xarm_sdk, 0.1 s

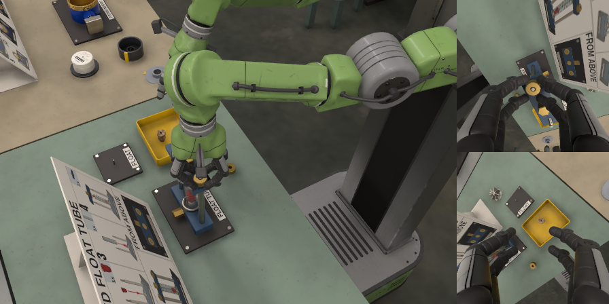R 535 -198 182, 39 0 -92, -65 -70 -28, 54, tips 18 -35 146, 18 35 146, -18 35 147, -18 -35 147. L 595 52 203, -1 0 -100, 91 -42 0, 11, tips 19 13 147, 18 -13 146, -18 -14 146, -18 14 146. Base. Camera 819 531 962, -31 -53 -79, -88 48 2
right.set_servo_cartesian([535.3, -198.2, 181.6, -163.2, -15.8, -47.6])
right.set_gripper_position(361)
right.move_thumb(18.3, -34.9, 146.4)
right.move_index(18.4, 34.6, 146.3)
right.move_middle(-18.4, 35.0, 146.8)
right.move_ring(-18.4, -34.8, 146.8)
left.set_servo_cartesian([595.1, 51.6, 202.8, -179.7, 0.2, 65.2])
left.set_gripper_position(72)
left.move_thumb(18.6, 13.2, 146.7)
left.move_index(18.4, -13.4, 146.5)
left.move_middle(-18.4, -13.9, 146.2)
left.move_ring(-18.4, 13.6, 146.4)
base.move(0.0, 0.0, 0.0)

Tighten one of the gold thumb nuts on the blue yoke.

right.set_servo_cartesian([535.1, -198.3, 181.6, -163.2, -15.8, -47.6])
right.set_gripper_position(360)
right.move_thumb(18.3, -34.5, 146.4)
right.move_index(18.4, 34.3, 146.3)
right.move_middle(-18.4, 35.3, 146.8)
right.move_ring(-18.4, -35.9, 146.8)
left.set_servo_cartesian([595.1, 50.8, 202.2, -179.7, 0.2, 94.7])
left.set_gripper_position(70)
left.move_thumb(18.6, 13.5, 146.4)
left.move_index(18.4, -13.6, 146.5)
left.move_middle(-18.4, -14.4, 146.2)
left.move_ring(-18.4, 13.3, 146.4)
base.move(0.0, 0.1, 0.0)
